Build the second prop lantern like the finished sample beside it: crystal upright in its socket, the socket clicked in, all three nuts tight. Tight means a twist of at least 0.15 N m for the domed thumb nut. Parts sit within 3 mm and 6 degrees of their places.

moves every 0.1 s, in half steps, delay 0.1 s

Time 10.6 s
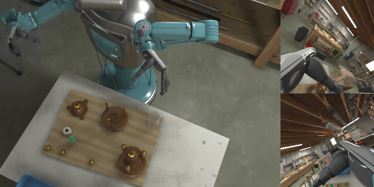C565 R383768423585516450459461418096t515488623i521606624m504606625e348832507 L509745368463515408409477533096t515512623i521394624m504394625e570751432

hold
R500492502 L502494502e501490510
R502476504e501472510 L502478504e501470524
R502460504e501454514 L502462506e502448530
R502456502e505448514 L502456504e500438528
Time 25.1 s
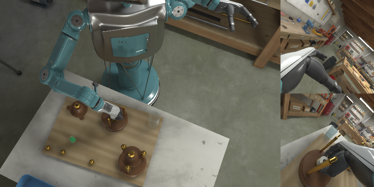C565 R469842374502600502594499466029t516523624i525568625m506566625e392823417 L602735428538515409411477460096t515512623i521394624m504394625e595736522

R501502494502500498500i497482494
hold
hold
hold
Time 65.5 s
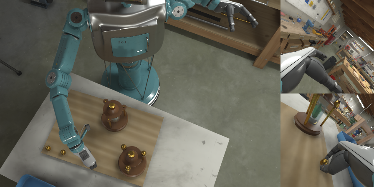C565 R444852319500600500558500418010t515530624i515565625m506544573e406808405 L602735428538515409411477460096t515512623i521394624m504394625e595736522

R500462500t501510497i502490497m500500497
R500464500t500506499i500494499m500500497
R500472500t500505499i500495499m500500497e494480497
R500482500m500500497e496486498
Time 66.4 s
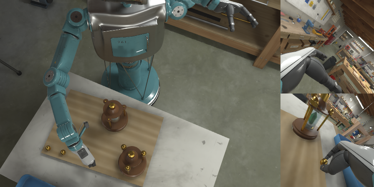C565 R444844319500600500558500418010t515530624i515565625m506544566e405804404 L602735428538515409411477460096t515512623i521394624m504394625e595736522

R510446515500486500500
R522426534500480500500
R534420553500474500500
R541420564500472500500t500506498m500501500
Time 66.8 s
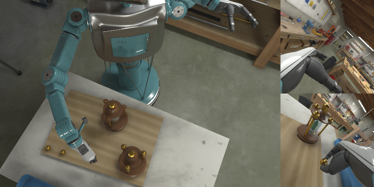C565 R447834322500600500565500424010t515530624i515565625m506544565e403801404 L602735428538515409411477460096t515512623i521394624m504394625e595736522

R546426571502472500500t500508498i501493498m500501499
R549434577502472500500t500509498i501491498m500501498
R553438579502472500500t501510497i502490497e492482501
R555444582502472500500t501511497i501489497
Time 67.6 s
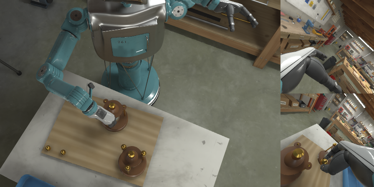C565 R468807355500600499590500456009t515530624i516564625m506545563e399796404 L602735428538515409411477460096t515512623i521394624m504394625e595736522

R560488590502472500500
R548516573502476500500
R536540554502480498500
R519554528502486498500
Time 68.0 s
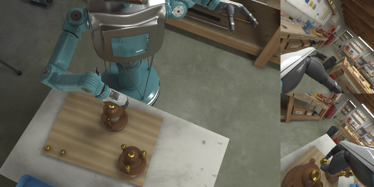C565 R480806374500600500597500476009t515531624i516564625m506545563e403799403 L602735428538515409411477460096t515512623i521394624m504394625e595736522

R507552509t501508498i501492498
R500532502t500505499i500495499
Rm500500501
hold
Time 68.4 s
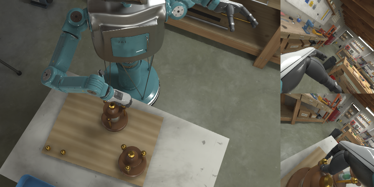C565 R482815377500600500598500481009t515530624i515565625m506545563e402803404 L602735428538515409411477460096t515512623i521394624m504394625e595736522

Rm500500502
R500500498
hold
R502500498
R502504498
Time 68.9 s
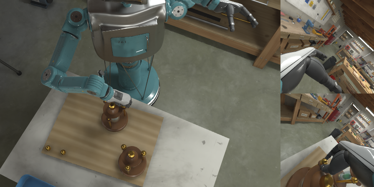C565 R482815377500600500598500481010t515530624i515565625m506545565e402803404 L602735428538515409411477460096t515512623i521394624m504394625e595736522

R500508498
R500512498
R500510500
R500506500
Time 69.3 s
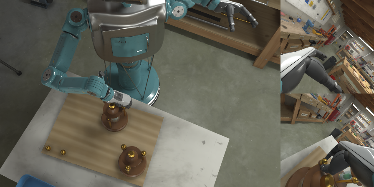C565 R482816376500600500598500481010t515530624i515565625m506545565e402804405 L602735428538515409411477460096t515512623i521394624m504394625e595736522

Ri501493499
hold
hold
R502502504
R502502504500508500500
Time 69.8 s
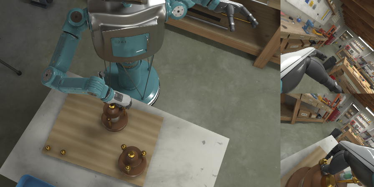C565 R482817376500600500598500481009t515530624i515564626m506545565e402804405 L602735428538515409411477460096t515512623i521394624m504394625e595736522

R502502504500546502500
R500502502500588502500t501508498i501493498
R500502502500610500500t503510498i502492498m500500499
R500502500500614500500t504511497i502491497
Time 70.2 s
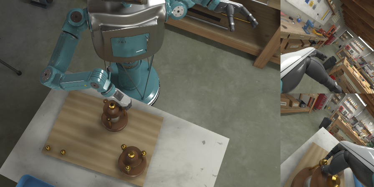C565 R482817377499600500581501442009t513530624i515564626m506545565e401804405 L602735428538515409411477460096t515512623i521394624m504394625e595736522

R502502502500614500500t504512497i501489497e548470479
R504502502500614500500t504514496i501489496m500500499e553436474
R502500502498614500500i501488496e559410473
R502500500498614502500t505514496e572394480
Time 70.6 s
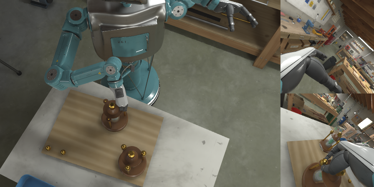C565 R482817377500600501501501400008t513530624i515563625m507545563e412792400 L602735428538515409411477460096t515512623i521394624m504394625e595736522

R504502500500616502500e578378491
R502500498498608500500e577380505
R500498496496570500500e549426509
R500498496498528500500
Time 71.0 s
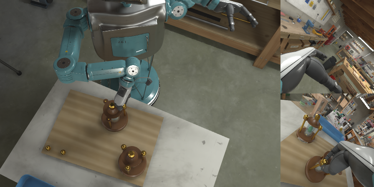C565 R482817377500600500436500423008t513530624i515563625m507545563e426770400 L602735429538515409411477460096t515512623i521394624m504394625e595736522

hold
hold
R502500496t504511498i501492498e502492502
R502500496500498500500t501504499i500497499e498482504
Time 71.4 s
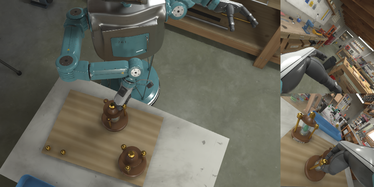C565 R482817377500600500435500424009t514530624i515563625m507545563e426769400 L602735429538515409411477460096t515512623i521394624m504394625e595736522

R502500496500492500500t500499500i500501500e492480505
R502500496500480500500i500501500e485478506
R502500496500446500500t500499500i500502500e455480507
R500500498500410500500t500498500i500502500
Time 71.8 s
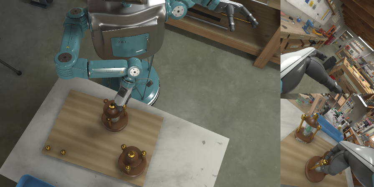C565 R482817377500600500444500417012t513528625i515565625m507545563e425766401 L602735428538515409411477460096t515512623i521394624m504394625e595736522

R498500500500394500500t500498500i500503500e403504513
R498500500500390498500t500498500i500501500
R500500500500390498500m500500501e402520523
R502500500500390498500t501499500i500501500m500499505
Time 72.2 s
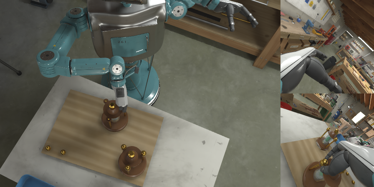C565 R482818377499600500518501402015t513526625i515567625m507545563e407766403 L602735428538515408411477460096t515512623i521394624m504394625e595736522

R502498500500394498500t502499500m500498507
R500498500500398498500m500499507
R500498498500400498500i500501500m500501504
R500500498502404498500m500501504
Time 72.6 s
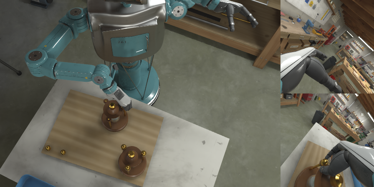C565 R482817377499600500581501442016t515525625i515568625m507543570e393773407 L602735428538515408411477460096t515512623i521394624m504394625e595736522

R500500498500426498500
R500500500500462498500
hold
R500500500m500500501
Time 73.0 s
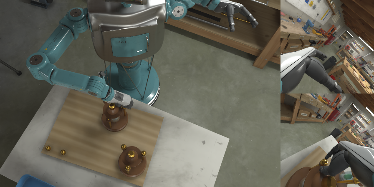C565 R483817377501600500598499481017t515525625i515569625m507544573e393778406 L602735428538515409411477460096t515512623i521394624m504394625e595736522

hold
Rt500506500i500496500
hold
Ri500496500
Ri500496500
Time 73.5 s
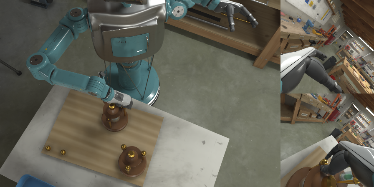C565 R483817377500600500598500481010t515529625i515565625m507543574e393778406 L602735428538515409411477460096t515512623i521394624m504394625e595736522

Rt500499500i500496500
Rt500504499i500498499
Rt501509498i501494498m500500498
Rt501514496i502490497m500500497
R500500500500520500500t501514496i502489497m500500497e494484505
R500500500500558502500i502488497m500500497
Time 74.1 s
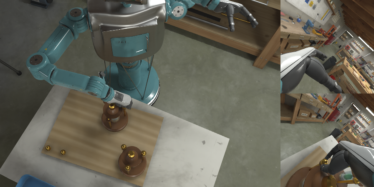C565 R482817377500600500598500479008t515531624i516564625m507544572e393778406 L602735428538515409411477460096t515512623i521394624m504394625e595736522

R500500500500584502500m500500497
R500500500500594500500m500500497e512486497
R500500498500600498500m500500497
R500500498500606498500
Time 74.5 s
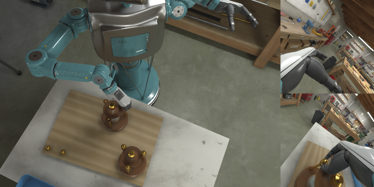C565 R482817377500600501561501421008t514531624i516564625m507544568e395773406 L602735428538515409411477460096t515512623i521394624m504394625e595736522

R500500498500610500500t503513496m500500497
R500500498500614502500e594464477
R500500498500614502500m500500497e607458484
R500500500498614502500e608446496 Le500500502
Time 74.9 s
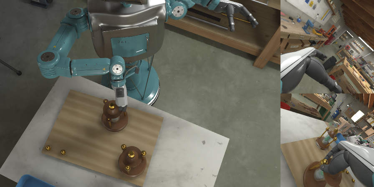C565 R482817377500600501495501400008t515530624i516563625m507544565e407768403 L602735428538515409411477460096t515512623i521394624m504394625e595736522

R500500500498612500500e604432513
R500500500500578500500i500490497m500501499e576448516
R498500498500534500500
R498500498
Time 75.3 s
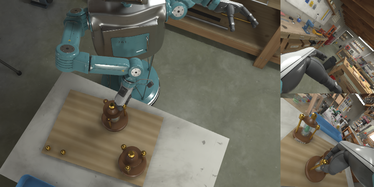C565 R482817377500600500435500424009t515530624i515563625m507544563e427757404 L603735428538515409411477460096t515512623i521394624m504394625e595736522

hold
Rt502512497i501492498
Rt501505499i501497499e498490504
R498500498502498500500t500499500i500501500
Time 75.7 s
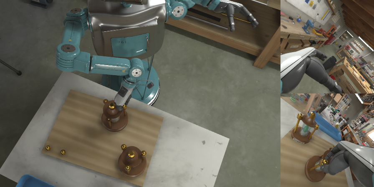C565 R482817377500600499434500425009t515529624i515563625m507545563e428756404 L602735428538515409411477460096t515512623i521394624m504394625e595736522

R500500498500492500500t500499500e499486506
R500500500500484500500t500499500i500502500e491484507
R500500500502452500500t500499500i500503500
R500502500502416500500t500497500i500504500
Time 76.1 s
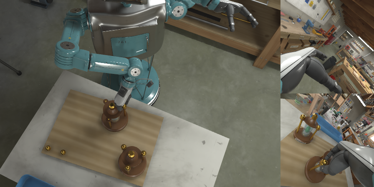C565 R482817377500600500448500415013t515527625i515565625m507545563e425753406 L602735428538515409411477460096t515512623i521394624m504394625e595736522

R500502500500396500500
R500500500500390498500i500501500
R500498500502388498500i500501500m500499504
R500500502500390500500m500498507e405532519
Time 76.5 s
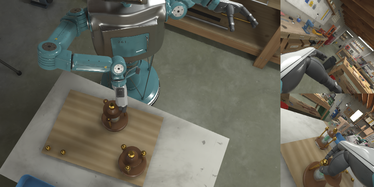C565 R482818376500600500513500401017t515524625i515568625m507545563e409756406 L602735428537515408411477460096t515512623i521394624m504394625e595736522

R502500500500396498500t500501500m500498507
R502500500500402498500m499500506
R500498500502406498500m499500502
R500498500502410498500m500500502
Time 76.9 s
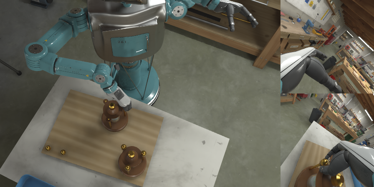C565 R482818377499600500582501443016t515525625i515569625m506543571e392765409 L602735428538515409411477460096t515512623i521394624m504394625e595736522

R502498498500416498500m500500502e502562484
R502500500500444498500
Rm500501502
R500500500500496500500
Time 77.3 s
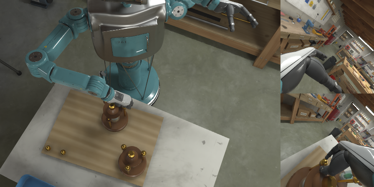C565 R483817377500600500598500481016t515525625i515569625m506543573e393774407 L602735428538515409411477460096t515512623i521394624m504394625e595736522

hold
hold
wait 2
Rt500506500i500496500
hold
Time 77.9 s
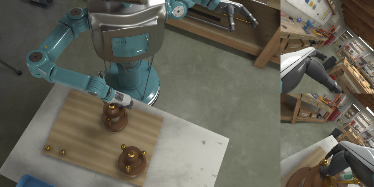C565 R483817377500600500598500481016t515525625i515569625m506543574e393774407 L602735428538515409411477460096t515512623i521394624m504394625e595736522

Rt500506500i500496500
Rt500501499i499500500
Rt500506498i500496499m500500499
Rt501511497i501491498m500500497
Rt501514496i502487496
